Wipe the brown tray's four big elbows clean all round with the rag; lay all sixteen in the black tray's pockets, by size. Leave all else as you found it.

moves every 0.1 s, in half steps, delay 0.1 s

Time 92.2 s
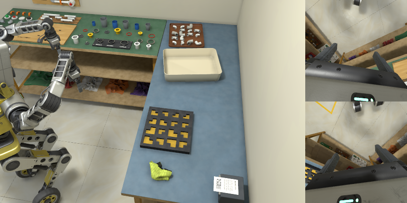C547 R381770537500600500436500576110e375729466 L334766613500600500436500577110e263726609

hold
R500496500 L500496500
R500486500e500486500 L500486500e500486500
R500470500e500470500 L500472500e500470500
R500458500e500460500 L500458500e500460500
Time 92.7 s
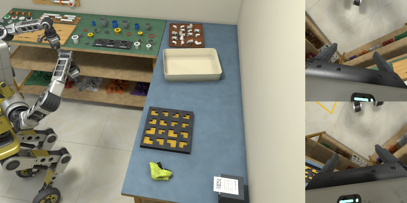C547 R381766537500600500436500576110e375726466 L334763613500600500436500577110e263723609

R500450500e499456502 L500448500e501458498
R500450500e499456502 L500450500e501456498
R500456500e500458500 L500458500e500456500
R500458500e500458500 L500458500e500458500
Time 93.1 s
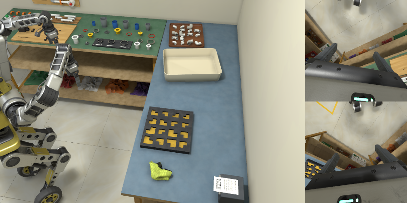C547 R381756537500600500436500577110e375716466 L334753613500600500436500577110e264713609

R500458500e500458500 L500458500e500458500
R500460500e500458500 L500460500e500458500
R500460500e500458500 L500460500e500458500
R500460500e500458500 L500458500e500458500
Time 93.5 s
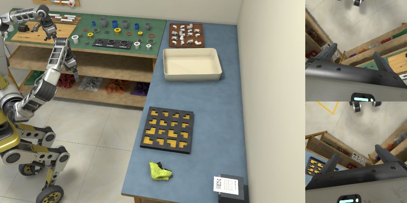C547 R381747537500600500436500577110e374707466 L334743613500600500436500577110e264704609

R500460500e500458500 L500458500e500458500
R500460500e500458500 L500460500e500458500
R500466500e501460498 L500466500e499460502
R500478500e504468498 L500478500e498468503
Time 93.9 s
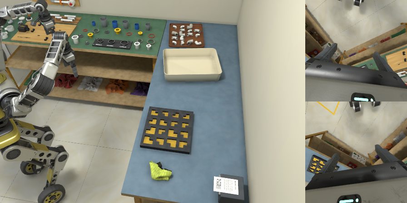C547 R381738537500600500436500576110e374698466 L334735613500600500436500577110e263695609

hold
hold
hold
hold
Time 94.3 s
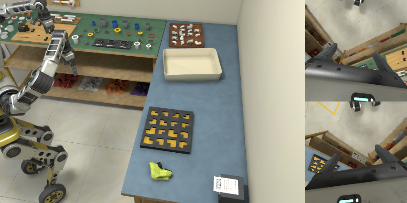C547 R381738537500600500436500577110e375696466 L334734613500600500436500576110e263693609

hold
B502500500
B507500499
B515500498
B522500497
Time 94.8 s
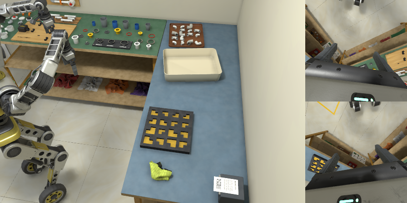C547 R382737537500600500436500577110e377696468 L335734614500600500436500577110e266693611

B529500496
B535500495
B542500495
B547500494
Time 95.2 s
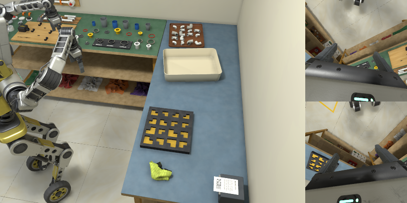C547 R393737545500600500437500577110e388696476 L347734622500600500437500577110e278693621

B552499493
B557499493
B561500493
B564500492
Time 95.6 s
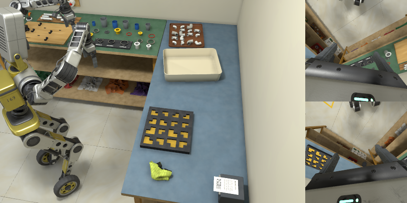C547 R412737557500600500438500579110e406696489 L367734635500600500438500579110e299693636

B567499491
B570499491
B572499490
B573500490
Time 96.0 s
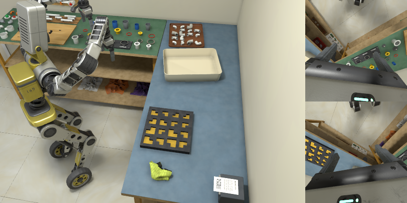C547 R436738572500600500440500580110e428696504 L393734651500600500440500580110e326693654

B573500491
L500500500 B572499491
B571499491
B570499491
